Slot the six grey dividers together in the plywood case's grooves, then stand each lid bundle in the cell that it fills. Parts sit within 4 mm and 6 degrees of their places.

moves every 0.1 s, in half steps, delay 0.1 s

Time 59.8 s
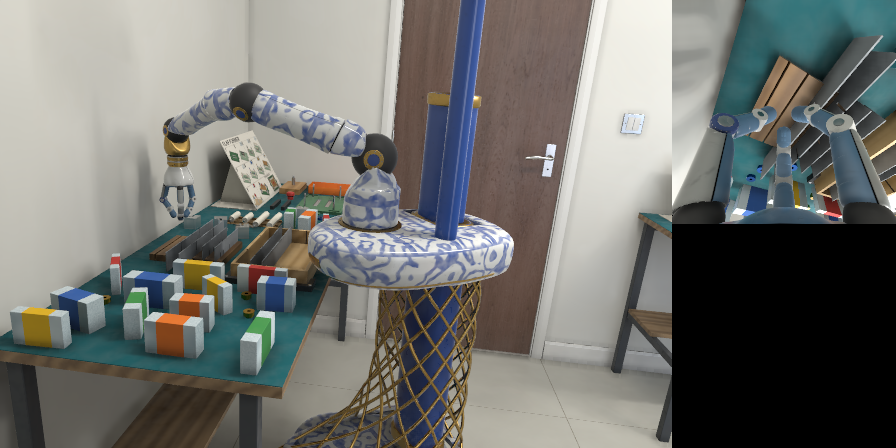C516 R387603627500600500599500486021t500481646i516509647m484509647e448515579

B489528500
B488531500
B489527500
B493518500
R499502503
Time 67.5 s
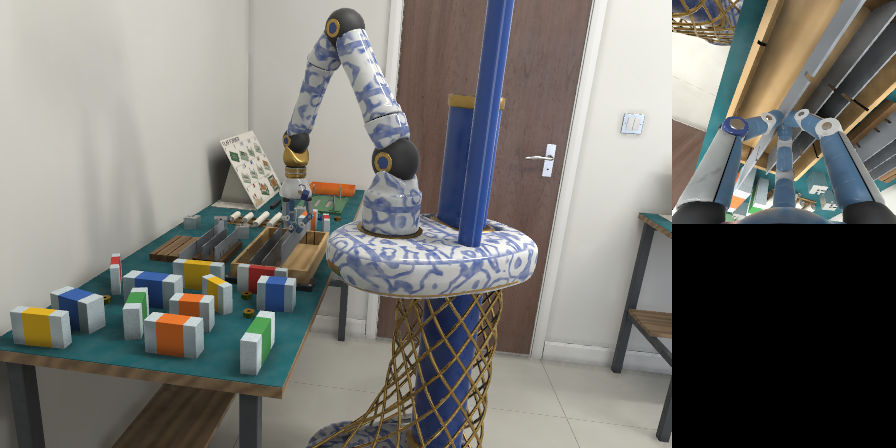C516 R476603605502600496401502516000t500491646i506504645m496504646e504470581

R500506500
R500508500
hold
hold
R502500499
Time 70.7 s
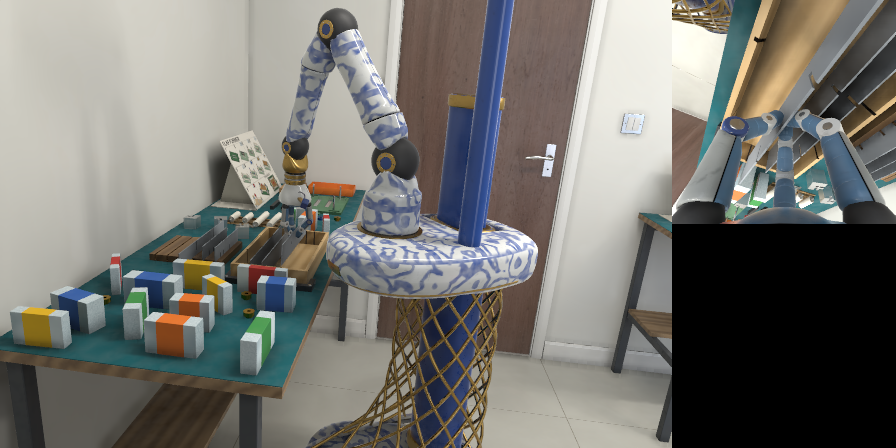C516 R476606604502600507401501515000t500491645i506504645m496504646e500470574

R499492498504500499500
hold
hold
hold
R501500502
R504498505502502499500
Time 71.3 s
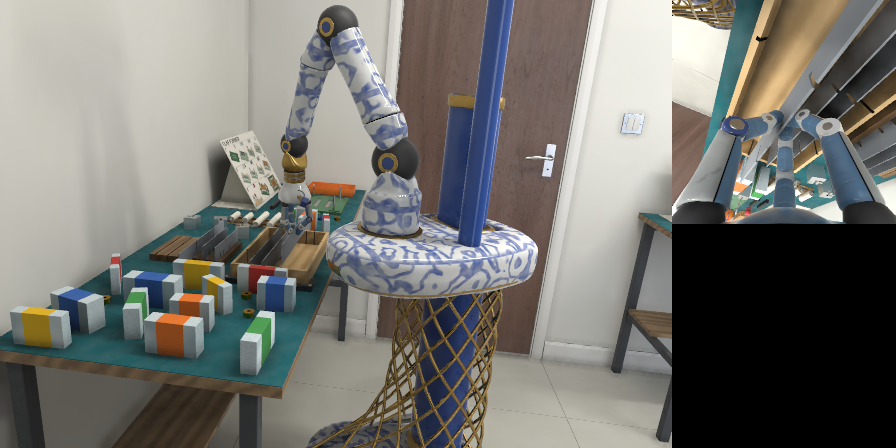C516 R476604604502600509401501515000t500491645i506504645m496504646e500469572

R504498505501502497500
R501502502
R500504500
R498506501
hold
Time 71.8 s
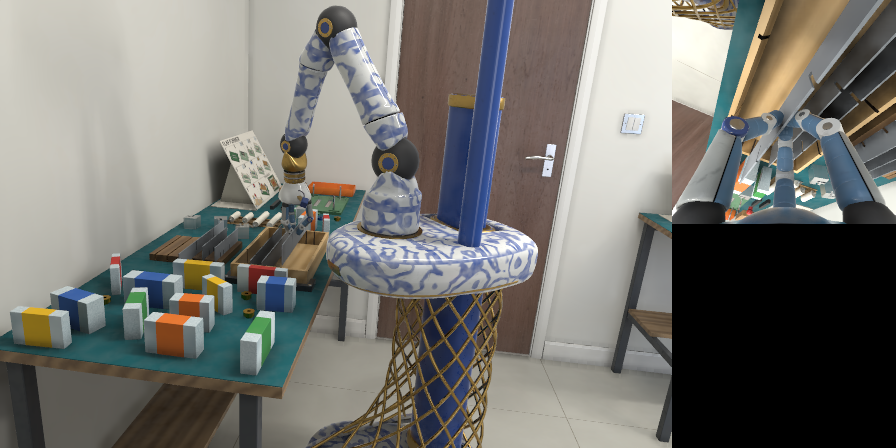C516 R476605605504599510401502516000t500491645i506504645m496504646e499470572

R498504501
R498506501
R498506501
R500506500
R502508499
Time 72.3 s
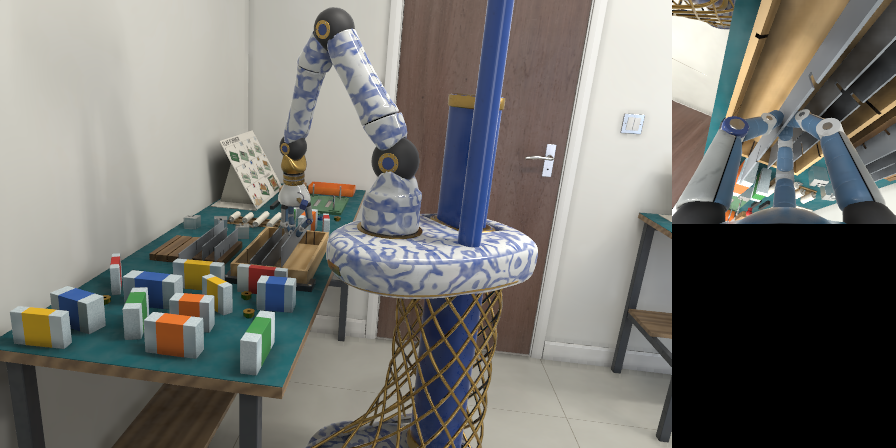C516 R476606605504599510401502516000t500491645i506504645m496504646e498470573

R502510499
R500512500
R500508500
hold
hold
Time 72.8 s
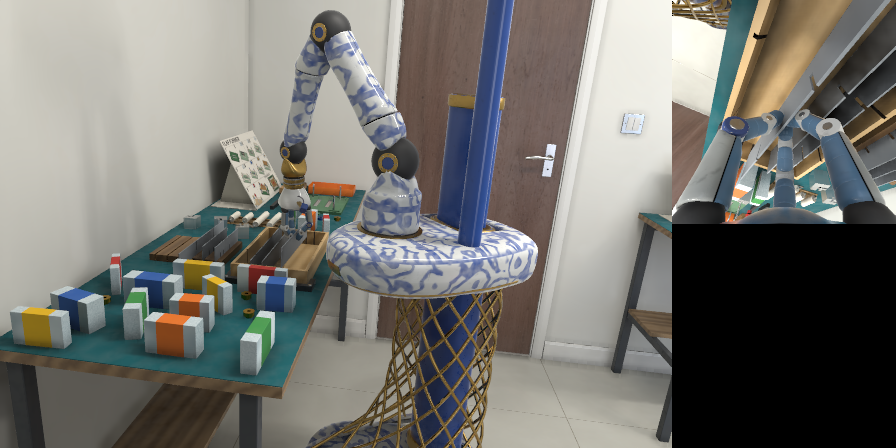C516 R476609605504599509401502516000t500491645i506504645m496504646e496472574

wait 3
R501498502498500501500
hold
R499498504
hold
R501502502502500499500
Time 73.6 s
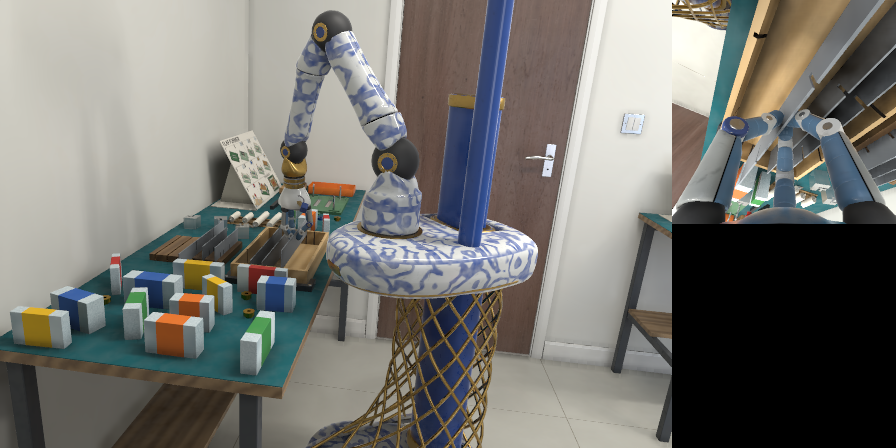C516 R476608605503600509401502516000t500491645i506504645m496504646e497472575

hold
R500502500502500499500
R500502500502500499500
R499504498
R499504498504500501500
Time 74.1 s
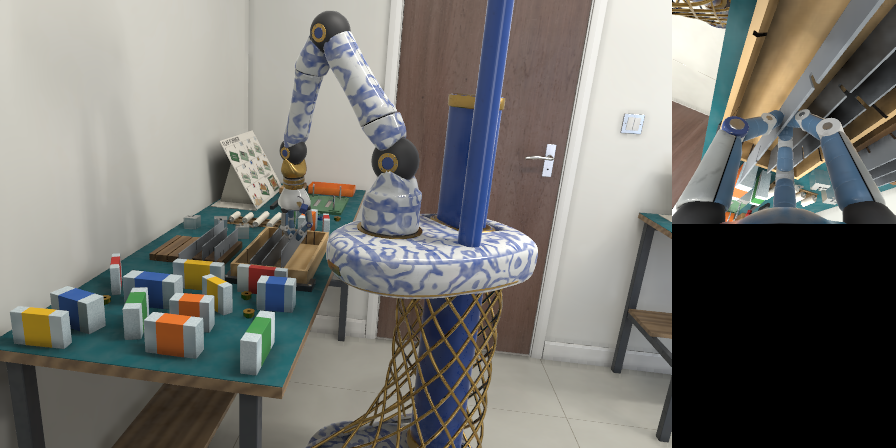C516 R476609606504599510401502516000t500491645i506504645m496504646e496472574

R500504500504500501500
R499504498504500499500
R500502500
R500500500
hold
